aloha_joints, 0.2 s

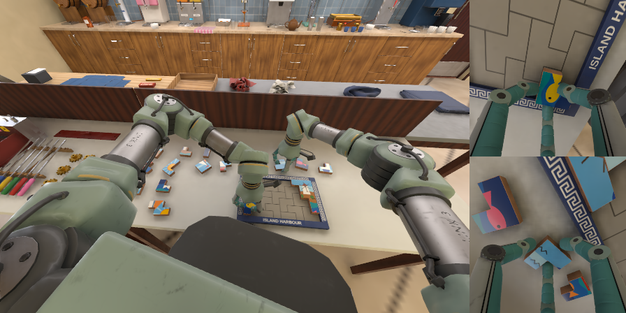R joints 81 7 -98 57 -120 93 73, 601 -41 19, 0 0 -100, -65 76 0, 41, tips 0 -28 147, 25 15 147, -25 15 147. L joints 86 23 -108 122 -131 89 -46, 364 61 28, 0 -1 -100, -53 -85 1, 30, tips 0 24 146, 20 -11 146, -20 -12 146. Torso joints 355. Base. Head 19 48. Camera 102 26 588, 63 22 -75, 32 -95 0
[1.495, 0.395, -1.891, 2.136, -2.293, 1.560, -0.795, 0.21, 0.000, 0.024, 0.146, 0.020, -0.011, 0.146, -0.020, -0.012, 0.146, 1.418, 0.126, -1.711, 1.000, -2.103, 1.616, 1.277, 0.29, 0.000, -0.028, 0.147, 0.025, 0.015, 0.147, -0.025, 0.015, 0.147, 0.355, 0.000, 0.000, 0.000, 0.328, 0.839]

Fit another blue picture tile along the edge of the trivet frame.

[1.495, 0.395, -1.891, 2.136, -2.293, 1.560, -0.795, 0.22, 0.000, 0.025, 0.146, 0.021, -0.012, 0.146, -0.021, -0.013, 0.146, 1.418, 0.126, -1.711, 1.000, -2.103, 1.616, 1.277, 0.21, 0.000, -0.023, 0.147, 0.021, 0.012, 0.147, -0.019, 0.012, 0.147, 0.355, 0.000, 0.000, 0.000, 0.327, 0.839]
